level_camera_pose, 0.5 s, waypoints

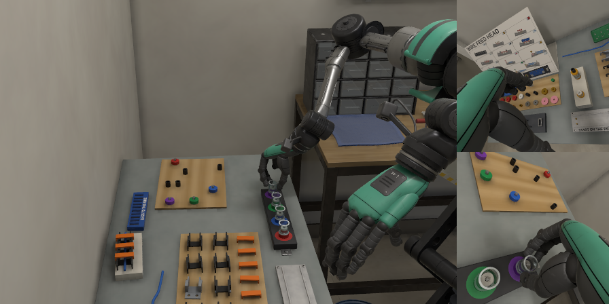R 118 772 1290, -3 100 -2, -77 -1 64, 21, tips 15 29 125, 24 65 126, 6 65 125, -10 43 56, -22 41 51. L 194 506 655, 0 100 0, 90 0 44, 96, tips 15 12 123, 21 -106 124, 4 -106 125, -13 -107 122, -28 -104 102. Base. Camera 827, 0 47 89, 100 0 0
R529693573497600498423499564021t500500500i500500500m500500500r500500500l500500500 L549626414500600500590500544096t500500500i500500500m500500500r500500500l500500500 B500500500

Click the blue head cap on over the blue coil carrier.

R523685574497600498424499565029t501496500i500504500m500504500r500498506l501498507
